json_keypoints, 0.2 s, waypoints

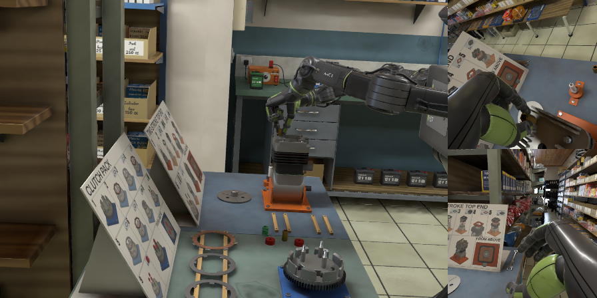R 540 -322 215, 48 62 -62, 86 -17 49, 47, tips 15 16 124, 21 78 126, 4 78 126, -13 78 122, -28 80 109. L 559 -36 226, -1 0 -100, -79 62 1, 0, tips 14 -35 124, 19 -57 126, 6 -45 63, -10 -43 56, -22 -41 51. Base. Camera 733 1591 611, 0 -96 -27, -100 -1 5
{"right": {"points": [482.8, -396.3, 289.2, 511.4, -316.2, 198.2, 568.6, -327.3, 230.9], "thumb": [14.7, 16.1, 124.4], "index": [20.7, 77.5, 125.5], "middle": [3.8, 78.1, 125.7], "ring": [-12.7, 78.2, 122.0], "little": [-27.7, 79.8, 109.0]}, "left": {"points": [560.5, -36.4, 345.9, 551.1, -29.6, 226.0, 567.2, -42.2, 225.8], "thumb": [14.1, -35.4, 123.9], "index": [19.0, -56.8, 125.8], "middle": [6.4, -45.0, 62.6], "ring": [-10.3, -43.1, 55.8], "little": [-21.9, -41.4, 50.6]}, "base": [0.0, 0.0, 0.000]}

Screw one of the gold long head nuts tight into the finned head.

{"right": {"points": [482.5, -396.3, 289.2, 511.1, -316.2, 198.2, 568.3, -327.3, 230.9], "thumb": [14.8, 16.2, 124.4], "index": [20.7, 77.3, 125.5], "middle": [3.7, 78.0, 125.7], "ring": [-12.7, 78.3, 121.9], "little": [-27.7, 80.0, 109.0]}, "left": {"points": [559.9, -36.2, 347.7, 553.4, -27.2, 227.8, 563.6, -44.9, 227.7], "thumb": [19.5, -57.4, 114.9], "index": [19.9, -35.2, 116.4], "middle": [6.4, -45.0, 62.3], "ring": [-10.2, -42.8, 55.7], "little": [-21.4, -41.4, 50.7]}, "base": [0.0, -0.1, 0.000]}
